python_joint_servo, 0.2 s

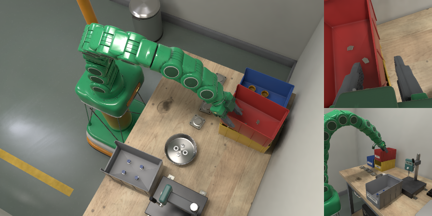R joints -11 4 10 24 -40 12 33, 735 -6 1147, 62 -4 -78, -11 -99 -4, 51. Camera 786 -539 2417, -24 32 -91, 89 46 -8
arm.servo_j([-0.187, 0.073, 0.182, 0.425, -0.701, 0.203, 0.571])
arm.gripper.move(0.051)

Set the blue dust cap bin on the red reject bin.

arm.servo_j([-0.221, 0.052, 0.168, 0.426, -0.675, 0.222, 0.580])
